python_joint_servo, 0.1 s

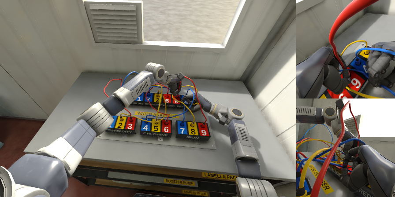R joints 38 34 -36 57 111 -72 -66, 567 -125 865, 9 84 -53, 60 38 71, 0, tips 19 37 107, 23 52 109, 7 45 63, -10 43 56, -22 42 51. L joints -3 65 -50 45 57 -56 11, 639 -108 870, -15 -32 -94, -88 47 -2, 0, tips 19 -38 103, 19 -53 105, 7 -45 63, -10 -42 56, -22 -42 51. Torso joints 527. Base. Camera 107 8 1388, 68 6 -73, 9 -100 0
right.servo_j([0.657, 0.594, -0.630, 0.994, 1.934, -1.264, -1.156])
right.gripper.move(0.000)
right.move_thumb(0.019, 0.037, 0.107)
right.move_index(0.023, 0.052, 0.109)
right.move_middle(0.007, 0.045, 0.063)
right.move_ring(-0.010, 0.043, 0.056)
right.move_little(-0.022, 0.042, 0.051)
left.servo_j([-0.061, 1.132, -0.868, 0.779, 1.003, -0.969, 0.197])
left.gripper.move(0.000)
left.move_thumb(0.019, -0.038, 0.103)
left.move_index(0.019, -0.053, 0.105)
left.move_middle(0.007, -0.045, 0.063)
left.move_ring(-0.010, -0.042, 0.056)
left.move_little(-0.022, -0.042, 0.051)
torso.move(0.527)
base.move(0.000, 0.000, 0.000)

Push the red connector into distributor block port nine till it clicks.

right.servo_j([0.651, 0.603, -0.628, 0.982, 1.938, -1.264, -1.156])
right.move_thumb(0.018, 0.045, 0.103)
right.move_index(0.021, 0.045, 0.103)
right.move_middle(0.007, 0.044, 0.063)
right.move_ring(-0.010, 0.044, 0.056)
right.move_little(-0.021, 0.041, 0.051)
left.servo_j([-0.075, 1.114, -0.869, 0.728, 1.010, -0.949, 0.162])
left.move_thumb(0.022, -0.064, 0.087)
left.move_index(0.025, -0.028, 0.088)
left.move_ring(-0.010, -0.043, 0.055)
left.move_little(-0.021, -0.042, 0.051)
torso.move(0.525)
